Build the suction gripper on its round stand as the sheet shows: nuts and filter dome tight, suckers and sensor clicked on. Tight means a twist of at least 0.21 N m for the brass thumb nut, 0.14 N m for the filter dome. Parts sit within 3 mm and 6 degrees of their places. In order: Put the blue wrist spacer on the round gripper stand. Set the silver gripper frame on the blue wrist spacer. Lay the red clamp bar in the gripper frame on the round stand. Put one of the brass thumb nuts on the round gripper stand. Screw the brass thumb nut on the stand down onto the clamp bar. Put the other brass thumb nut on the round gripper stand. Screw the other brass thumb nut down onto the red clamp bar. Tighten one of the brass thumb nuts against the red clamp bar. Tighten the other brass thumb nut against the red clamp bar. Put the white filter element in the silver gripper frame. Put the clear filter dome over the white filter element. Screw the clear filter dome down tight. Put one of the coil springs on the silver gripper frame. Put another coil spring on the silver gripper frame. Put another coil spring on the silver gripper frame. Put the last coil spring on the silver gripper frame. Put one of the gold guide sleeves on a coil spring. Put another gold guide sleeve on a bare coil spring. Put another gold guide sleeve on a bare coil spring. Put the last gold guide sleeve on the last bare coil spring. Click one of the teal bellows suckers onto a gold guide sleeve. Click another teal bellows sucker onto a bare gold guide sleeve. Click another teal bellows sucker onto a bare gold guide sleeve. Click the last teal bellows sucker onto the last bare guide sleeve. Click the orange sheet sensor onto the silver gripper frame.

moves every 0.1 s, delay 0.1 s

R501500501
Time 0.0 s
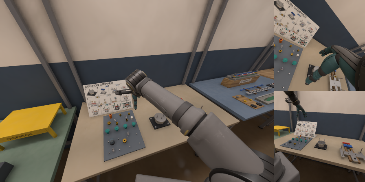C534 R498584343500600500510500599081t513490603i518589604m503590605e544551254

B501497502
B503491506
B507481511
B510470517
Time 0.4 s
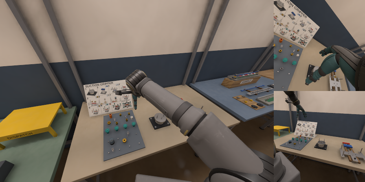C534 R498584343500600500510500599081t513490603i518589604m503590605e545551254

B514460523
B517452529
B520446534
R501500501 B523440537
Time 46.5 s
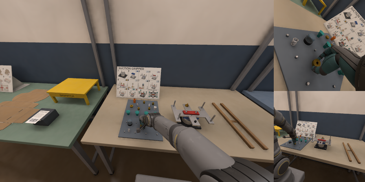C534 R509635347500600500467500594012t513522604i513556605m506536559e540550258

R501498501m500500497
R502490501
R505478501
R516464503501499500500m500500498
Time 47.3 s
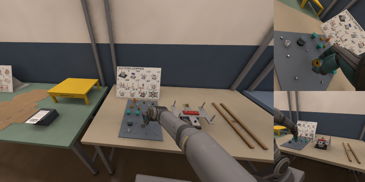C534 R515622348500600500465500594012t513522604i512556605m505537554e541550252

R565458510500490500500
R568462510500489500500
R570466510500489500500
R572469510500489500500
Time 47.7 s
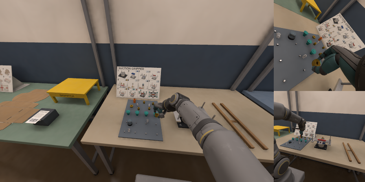C534 R534609351500600500455500590013t513522604i512556605m505537553e543550252

R573472510500489499500
R574475511500490499500
R574477511500490499500
R575481511500490500500
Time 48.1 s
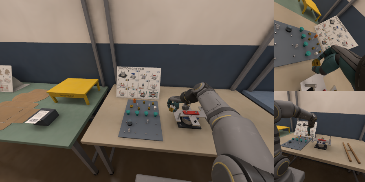C534 R556599354500600500445500584013t513522604i512556605m505538553e546550261

R576485511500489500500
R576492511500489500500
R575500511500490500500
R568515509500493500500
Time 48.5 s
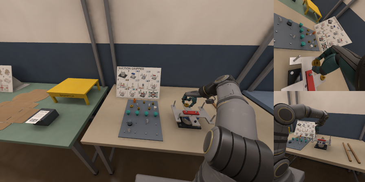C534 R576594357500600500437500578013t513522604i512556605m505538553e552553277

R558528508
R540535505
R523533503
R510523501
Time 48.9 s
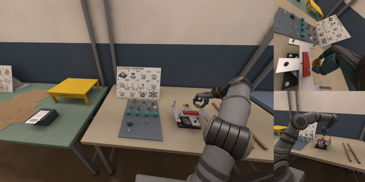C534 R598600361500600500431500573013t513522604i512556605m505538553e563562289

hold
R501505500
hold
hold
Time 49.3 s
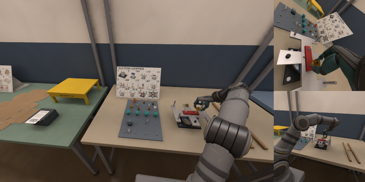C534 R600606361500600500431500573013t513522604i512556605m505538553e564563290

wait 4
R499500500
hold
hold
hold
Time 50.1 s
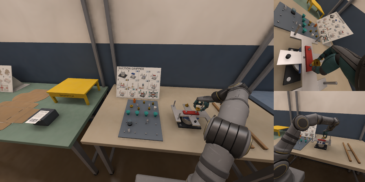C534 R600606361500600500432500573013t513522604i512556605m505538553e564562290

hold
R500500500
R499503501
R499505501
R499507501
R499507500
R499508500
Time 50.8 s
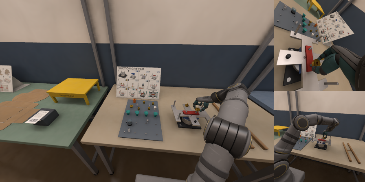C534 R600608361500600500432500573013t513522604i512556605m505538553e564562290

R500508500
R500498500
hold
hold
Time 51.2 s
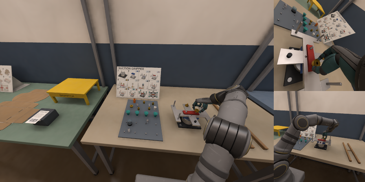C534 R599610361500600500431500573013t513522604i512556605m505538553e564562290

hold
hold
hold
Rt500511497
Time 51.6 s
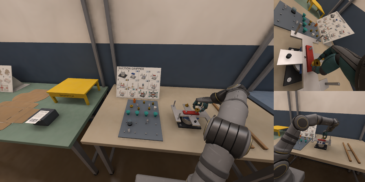C534 R599608361500600500432500573013t513522604i512556605m505538553e564562290

Rt500510498i502490498
R500496500t500508498i502491498
R500493500i502492498
R500492500t500507498
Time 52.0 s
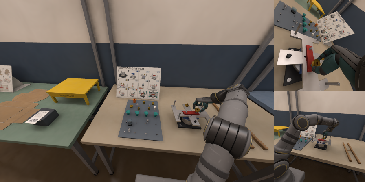C534 R599608361500600500432500573013t513522604i513557605m505538553e564562290

Ri501493498
Rt500507499
R500499500500500501500t500507499i500494499
hold
